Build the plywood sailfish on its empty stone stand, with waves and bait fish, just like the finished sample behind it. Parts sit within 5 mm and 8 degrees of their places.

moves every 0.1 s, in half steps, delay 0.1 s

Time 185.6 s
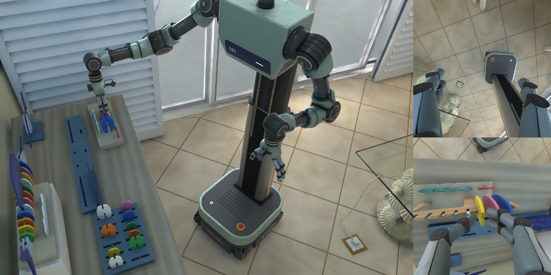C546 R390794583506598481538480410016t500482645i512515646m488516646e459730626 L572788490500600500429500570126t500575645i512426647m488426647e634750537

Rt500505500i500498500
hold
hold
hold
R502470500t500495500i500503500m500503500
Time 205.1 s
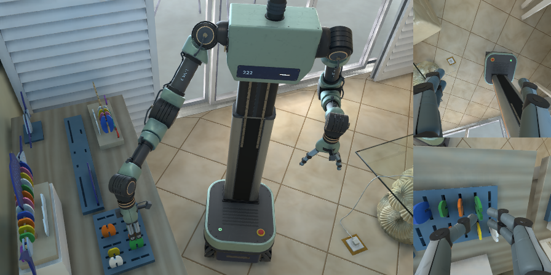C546 R444815428508598480535479409017t500482645i512517647m488516647e472733508 L629788494500600500400500508126t500575645i512426647m488426647e646750570

R498514506
hold
hold
R502496502
hold
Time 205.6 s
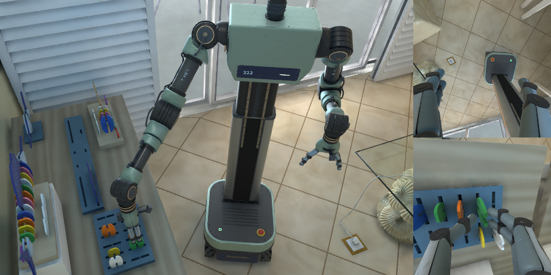C546 R444818429508598480535479409017t500482645i512517647m488516647e472733507 L629788495500600500400500508126t500575645i512426647m488426647e646750570

hold
Rt500510499i500495500m500495500
Rt500516497
hold
hold
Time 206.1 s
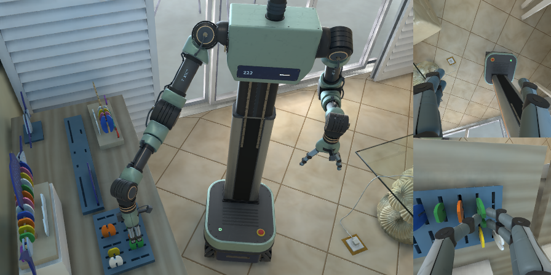C546 R444818429508598480535479409003t500494644i512514647m488513647e472733507 L629788495500600500400500508126t500575645i512426647m488426647e646750570

Rt500508496i500496499m500496499
Rt500510493i500494498m500494498
Rt500511492i500491497m500492497
Rt500511492i500489496m500490497
Ri500487495m500488496
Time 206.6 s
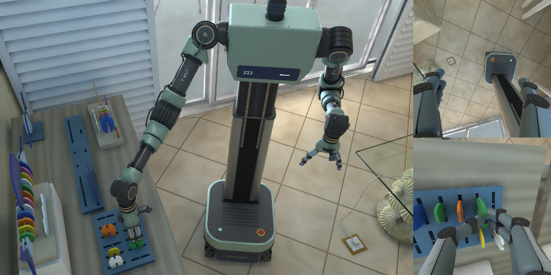C546 R444818429508598480535479409000t500497642i512514647m488514647e472733507 L629788495500600500400500508126t500575645i512426647m488426647e646750570

Rt500511495i500485494m500486495
hold
hold
R500466502
R498430506500498500500
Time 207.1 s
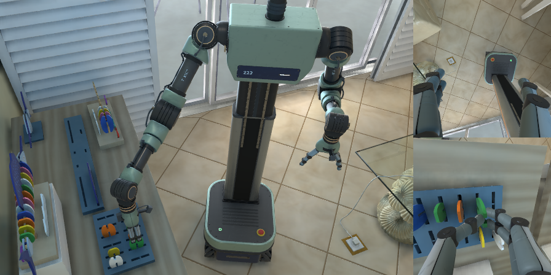C546 R444816429508598480535479409000t500496643i512512647m488512647e472733508 L629788494500600500400500508126t500575645i512426647m488426647e646750570

R488406520500488500500
R475400538500478500500t500503499i500499499m500499499
R463400551500468500500t500505498i500498499m500498498
R457400559500462500500t500506497i500496498m500497497
R455406563500460500500t500507497i500493497m500494497
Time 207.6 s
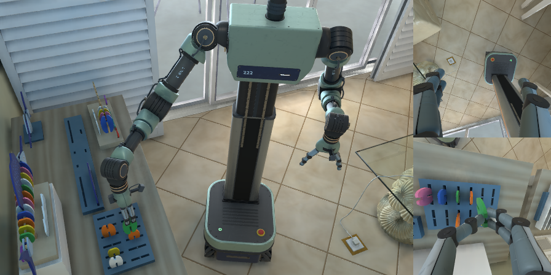C546 R437792438511598482553479418001t500496643i512514647m488514647e459733523 L629788495500600500400500508126t500575645i512426647m488426647e646750570

R453406561500460498500t500508497i500490496m500491496
R453404561502458498500i500488496m500488497
R457408559502460500500
R461418555502466500500
R469432545500472500500
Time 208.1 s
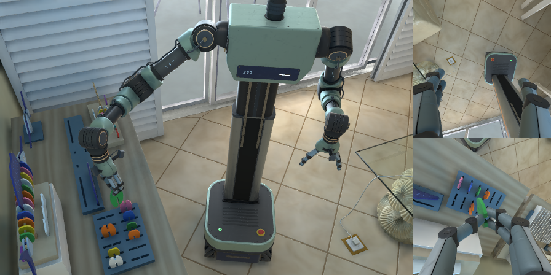C546 R425769453516598487578480441000t500496643i512513647m488513648e443720535 L629788495500600500400500508126t500575645i512426647m488426647e646750570

R482458528500482500500
R496482512
hold
hold
hold
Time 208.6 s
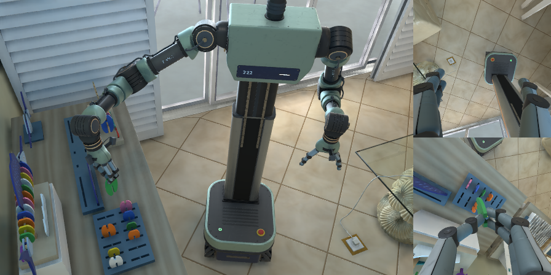C546 R423764456517598489582480447000t500496643i512513647m488513648e440715537 L629788494500600500400500508126t500575645i512426647m488426647e646750570

hold
R502498504
R502498504
R502498504
hold
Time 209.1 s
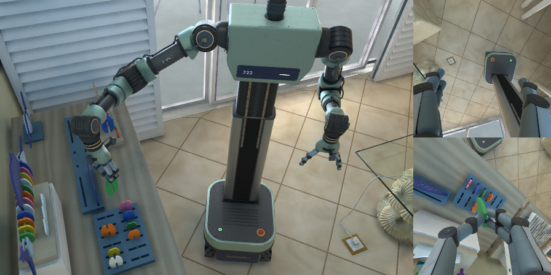C546 R423764457517598489582480447000t500496643i512513647m488513648e440715538 L629788495500600500400500508126t500575645i512426647m488426647e646750570

hold
B500500499
B497499493
B492496481
B486493466
B481491453
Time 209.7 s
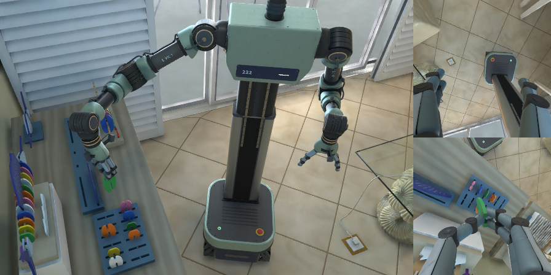C546 R417764466516598488580480443000t500496643i512513647m488513648e437715548 L625789494500600500401500513126t500575645i512426647m488426647e645750569

B477490442
B472488432
B470487427
B469486423
B468486420
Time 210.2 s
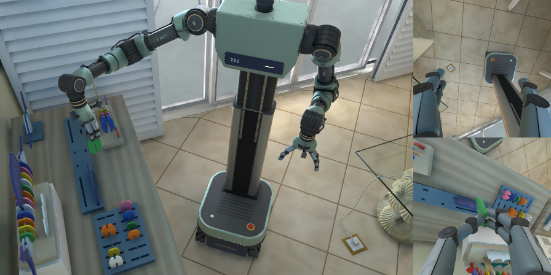C546 R393764521513598484564480426000t500496643i512513647m488513648e433715594 L602788498500600500407500536126t500575645i512426647m488426647e640750565

B468487421
B470488427
B474489435
B478490445
B483492457
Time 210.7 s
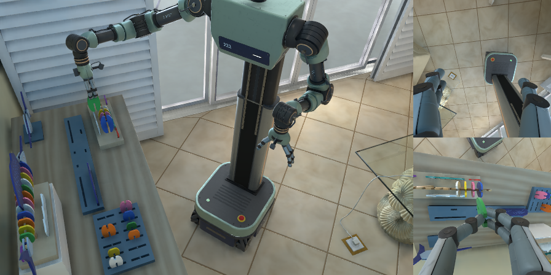C546 R384764582509598481543479412000t500496643i512513647m488513648e440715642 L580788508500600500419500558126t500575645i512426647m488426647e633750563

B488495470
B494497484
hold
hold
hold
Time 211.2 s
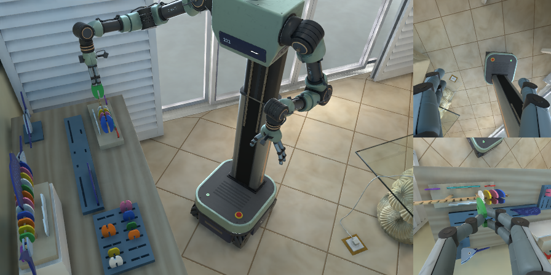C546 R384764595508598481538479410000t500496643i512513647m488513648e444715653 L576788510500600500422500563126t500575645i512426647m488426647e632750563

hold
hold
hold
hold
hold
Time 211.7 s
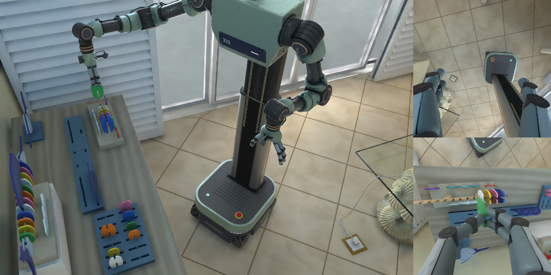C546 R384764595508598481538480410000t500496643i512513647m488513648e444715653 L576788511500600500422500563126t500575645i512426647m488426647e632750563

hold
R504528502
R506560506
R508574506500502500500
R504562504
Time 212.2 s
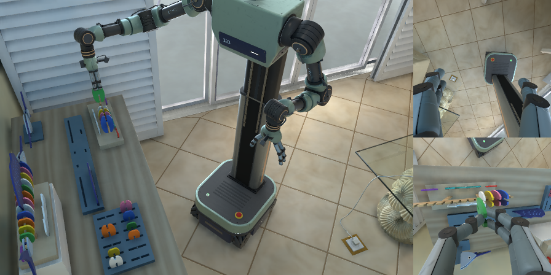C546 R384774596508598481538479410000t500496643i512513647m488513648e446719652 L576788510500600500422500563126t500575645i512426647m488426647e632750563

R504536502
R504512500
hold
hold
hold
hold
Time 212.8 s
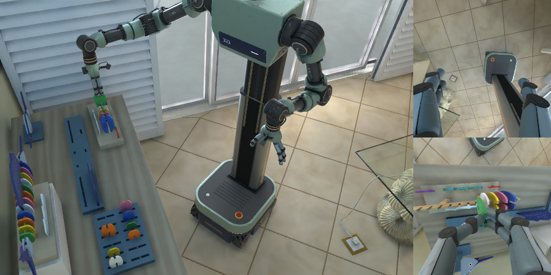C546 R385779596508598481537480410000t500496643i512513647m488513648e447721651 L576788510500600500422500563126t500575645i512426647m488426647e632750563

hold
R500496500
hold
R502496500
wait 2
R504508502
R504522502
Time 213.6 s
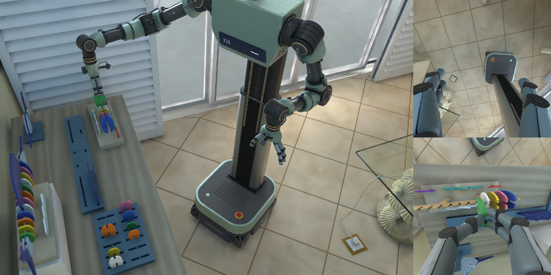C546 R384780596507598481537480409000t500496643i512513647m488513648e447721650 L576788510500600500422500563126t500575645i512426647m488426647e632750563

R504536500
R504544500
R504546500500500502500
R504544500
R502540500
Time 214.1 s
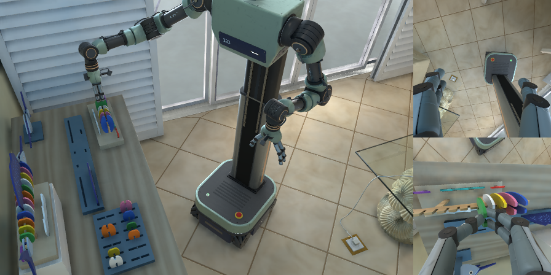C546 R385791596507598481537480410000t500496643i512513647m488513648e449726647 L576788510500600500422500563126t500575645i512426647m488426647e632750563

R502532500
R502520502
hold
hold
hold
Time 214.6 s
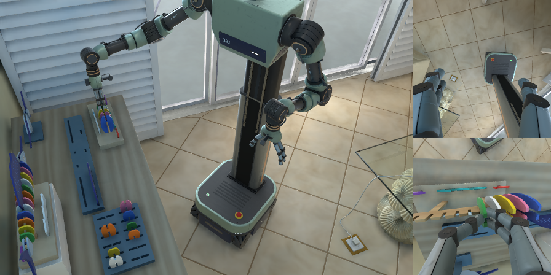C546 R384796596507598481538480410000t500496643i512513647m488513648e450728645 L576788510500600500422500563126t500575645i512426647m488426647e632750563

Rt500490502i500503498m500503498
Rt500484503i500504498m500506498
Rt500480503i500506498m500508498
R504498500t500492502i500503500m500504500
Rt500503500i500499501m500499501
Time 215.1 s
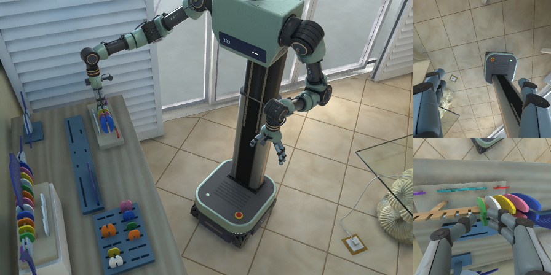C546 R384796596507598481537480409023t500478647i512517645m488519645e450728645 L576788510500600500422500563126t500575645i512426647m488426647e632750563

Rt500509499m500496501
Rm500493502
Rt500504499m500496501
Ri500499500m500499500
hold
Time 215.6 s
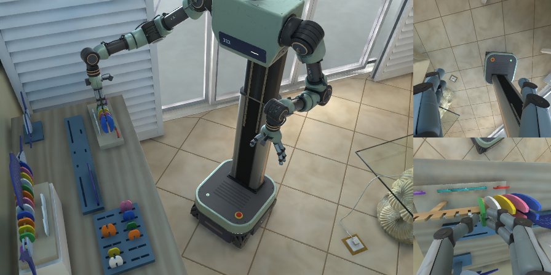C546 R384796596507598481537480409010t500487646i512515646m488513647e450728645 L576788510500600500422500563126t500575645i512426647m488426647e632750563

hold
R502468500t500495500i500502500m500503499
R506440498m500503500
R522422490500506500500m500502500
R546428481500512500500
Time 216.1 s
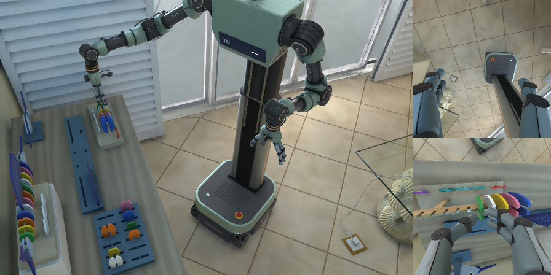C546 R386787595506598481536480409016t500483646i512517646m488516647e449724649 L575788510500600500422500563126t500575645i512426647m488426647e632750563

R573468467500518500500
R591516458498522498500
R591548444498528498500
R579556435498532498500
R559560423500532498500
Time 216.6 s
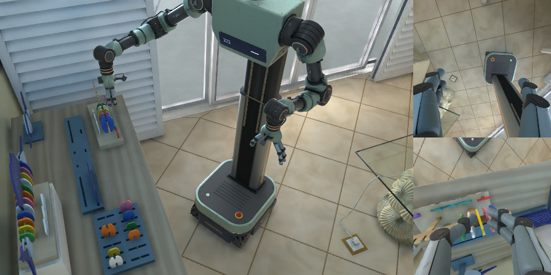C546 R405790583503598480516479403017t500482646i512517646m488516647e457731654 L576788510500600500422500563126t500575645i512426647m488426647e632750563

R541564415500532498500
R520562404500532500500
R502552406500530500500
R494544412500526500500
R493534430500518502500
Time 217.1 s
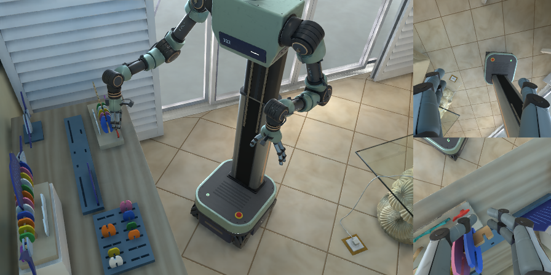C546 R409805560499598480490480403017t500482646i512517646m488516647e467745628 L576788510500600500422500563126t500575645i512426647m488426647e632750563

R497520460498510502500
R500506488
hold
hold
hold
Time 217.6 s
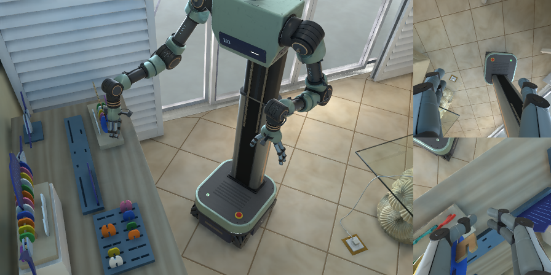C546 R408808555497598479485479403017t500482646i512517646m488516647e468746622 L576788510500600500422500563126t500575645i512426647m488426647e632750563

hold
R500498500
R500500500
hold
hold
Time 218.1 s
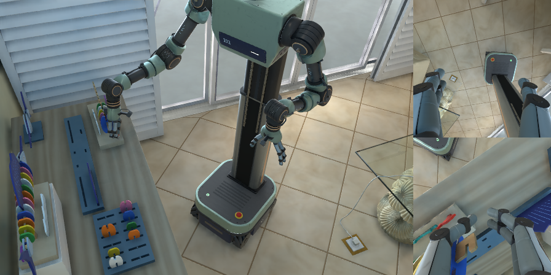C546 R408808555497598479485479403017t500482646i512517646m488516647e468746622 L576788510500600500422500563126t500575645i512426647m488426647e632750563

hold
hold
B502499503
B509497513
B520494528
R498500498 B532491544
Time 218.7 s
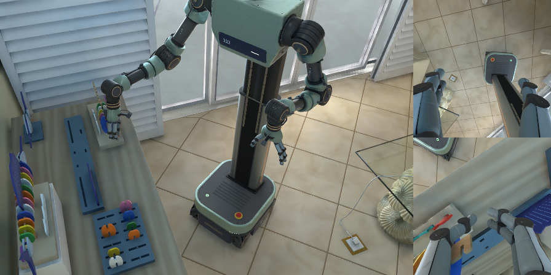C546 R408807548497598478489478403017t500482646i512517646m488516647e464746616 L577788510500600500420500560126t500575645i512426647m488426647e630750563

B541489557
B549487568
B552486573
B555486577
B554487577
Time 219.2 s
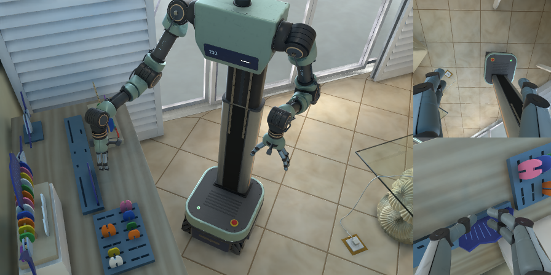C546 R404808495503598479512479403017t500482646i512517646m488516647e444746576 L578788497500600500408500539126t500575645i512426647m488426647e618750563

B552487574
B548488568
B541489558
B530492543
B520494530
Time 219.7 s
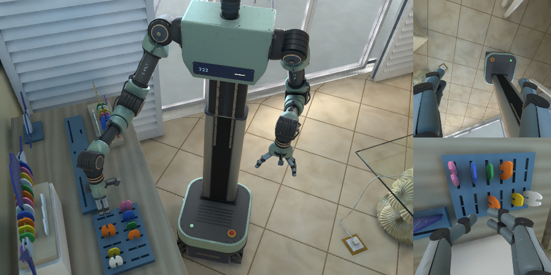C546 R414809446508598481533479408017t500482646i512517646m488516647e435746535 L582788487500600501402500518126t500575645i512426647m488426647e607750561

B510497515
hold
R502494506
hold
hold
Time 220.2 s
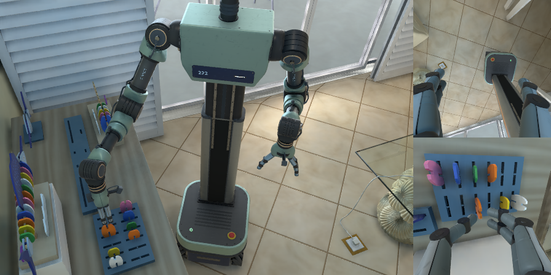C546 R416808443508598480536479409017t500482646i512517646m488516647e434746530 L584788488500600500401500515126t500575645i512426647m488426647e606750561

hold
R496506496500502500500
R494512498
R494532502500502502500 L502498506
R498550502
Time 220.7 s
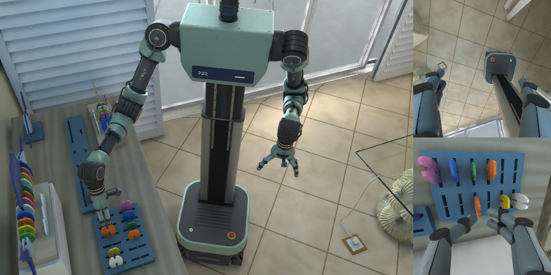C546 R415811441508598480535479409017t500482646i512517646m488516647e435745528 L584788487500600500401500515126t500575645i512426647m488426647e606750561

R500548504
R500532504
R500514504
hold
hold
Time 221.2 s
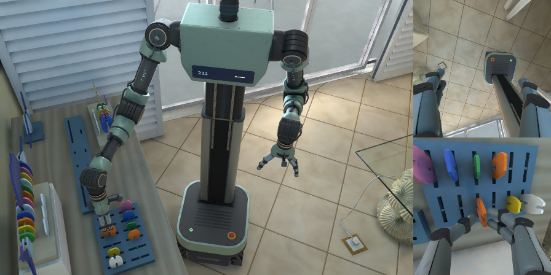C546 R415819442507598480535479409017t500482646i512517646m488516647e436746527 L584788487500600500401500515126t500575645i512426647m488426647e606750561

hold
hold
R500498502
hold
hold
R502498504
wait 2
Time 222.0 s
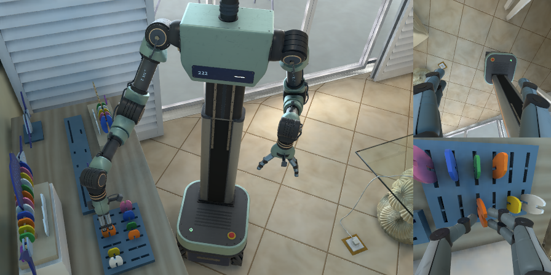C546 R415819442507598480535479409017t500482646i512517646m488516647e436746527 L584788487500600500401500515126t500575645i512426647m488426647e606750561

hold
Rt500516496i500494500m500495500
hold
hold
Rt500506498
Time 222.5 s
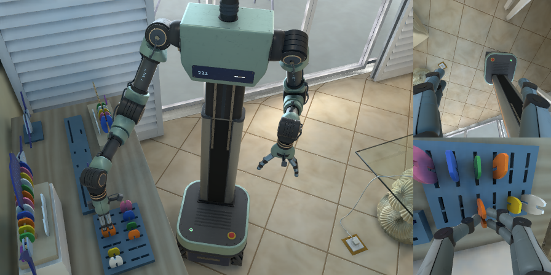C546 R415819442507598480535479409002t500494643i512514647m488513647e436746527 L584788487500600500401500515126t500575645i512426647m488426647e606750561

Rt500508497i500495499m500496499
Rt500511495i500492498m500493498
Rt500512495i500490498m500491498
Rt500512495i500487497m500489497
Ri500485495m500487496
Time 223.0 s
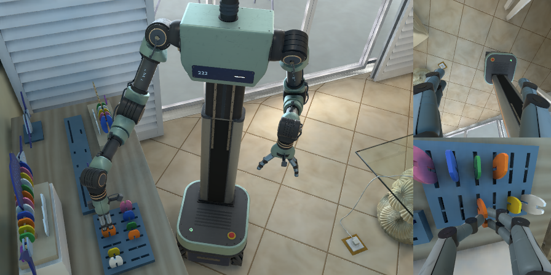C546 R415819442507598480535479409000t500497643i512514648m488514648e436746527 L584788487500600500401500515126t500575645i512426647m488426647e606750561

R500498502t500512494i500483493m500486494
hold
hold
R500466502
R500432504500498500500
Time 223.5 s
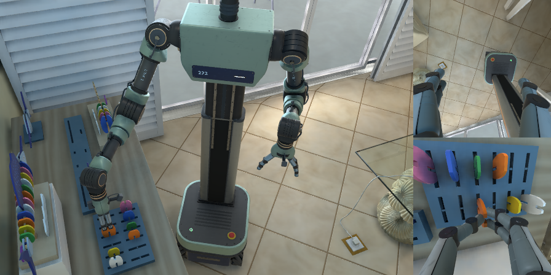C546 R415819442507598480535479409000t500496644i512513648m488512648e436746528 L584788487500600500401500515126t500575645i512426647m488426647e606750561

R488404514500488500500
R476400528500476500500t500502497i500498498m500499499
R465402539500466500500t500504495i500497497m500498498
R461406543500462500500t500505494i500496496m500497497
R457408545500460498500t500507494i500494495m500494496
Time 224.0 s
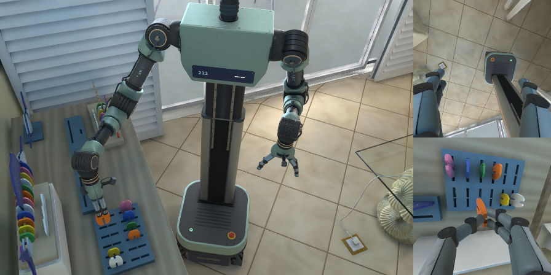C546 R410795448510598482551479416001t500495642i512514647m488513647e423741536 L584788487500600500401500515126t500575645i512426647m488426647e606750561

R457408545502460498500t500508495i500491495m500493496
R459410545502460500500t500510497i500489496m500491497
R461412543500460500500
R465420539500464500500
R471432534500470500500
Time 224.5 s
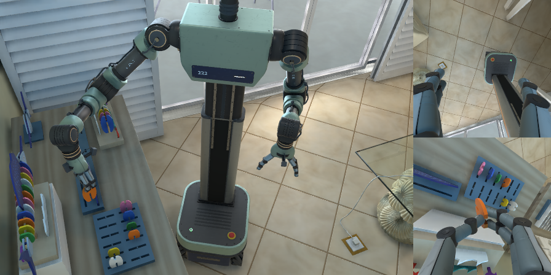C546 R399773459516598487577479439000t500497642i512514646m488513646e405726544 L584788487500600500401500515126t500575645i512426647m488426647e606750561

R484460522500482500500
hold
hold
R504498500
hold
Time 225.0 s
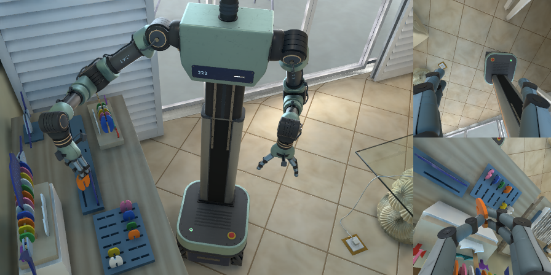C546 R396766462517598489583479448000t500497642i512514646m488513646e402722546 L584788487500600500401500515126t500575645i512426647m488426647e606750561

hold
hold
R504496502
hold
hold
R502498502
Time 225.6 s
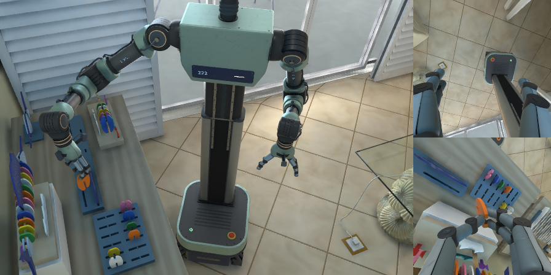C546 R396766462517598489583479448000t500497642i512514646m488513646e402722546 L584788487500600500401500515126t500575645i512426647m488426647e606750561

hold
B498500497
B493500488
B485500474
B478499460
B471499448
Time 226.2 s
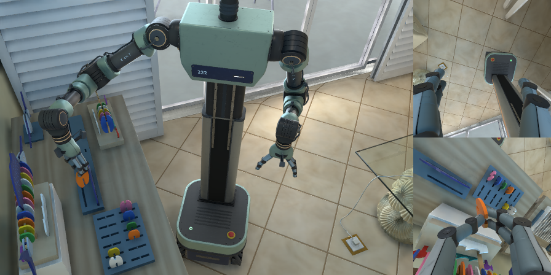C546 R392766472516598488580480444000t500497642i512514646m488513646e402721560 L581789487500600501402500520126t500575645i512426647m488426647e607750561

B465499438
B460500430
B458500425
B457501421
B456501420
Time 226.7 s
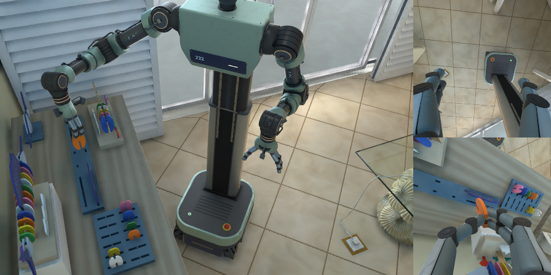C546 R378766527513598484564479426000t500497642i512514646m488513646e410721611 L565788498500600500410500543126t500575645i512426647m488426647e608750561

B458501424
B460500427
B465500436
B469499444
B477499457
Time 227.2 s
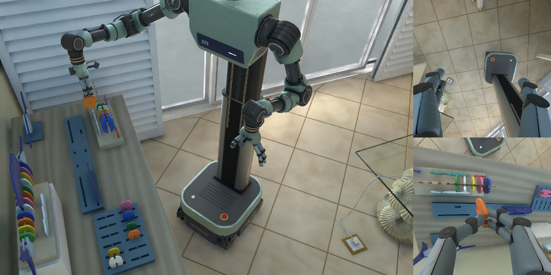C546 R379766586509598481544479412000t500497642i512514646m488513646e429722657 L553788510500600500423500564126t500575645i512426647m488426647e610750561

B484499470
B492500484
hold
hold
hold
